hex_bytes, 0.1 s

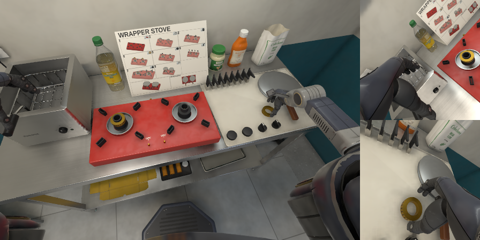R 430 624 471, -1 100 0, 22 0 98, 71, tips 15 4 125, 24 90 126, 6 90 125, -10 40 66, -21 39 59. L -424 354 270, 0 100 0, -8 0 -100, 96, tips 15 12 123, 21 -106 124, 4 -106 125, -13 -107 122, -28 -104 102. Base. Head -7 57. Camera 666, 0 84 54, 100 0 0

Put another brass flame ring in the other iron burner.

800800800800800800408800800800800800800800800800800800800800800800800800800800800800000800800800800800800800800800800800800800800800800800800800800
